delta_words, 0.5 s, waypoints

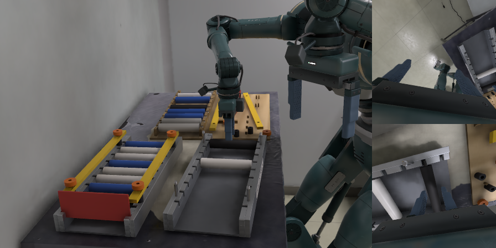R 105 520 1300, 0 100 -1, 24 0 97, 37. L 218 281 740, 1 100 0, -52 0 85, 110. Base. Camera 590, -2 35 94, 100 6 0

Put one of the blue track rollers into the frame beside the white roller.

R left 25 up 38 away 105 ccw 1 open 5 L up 1 B500500500
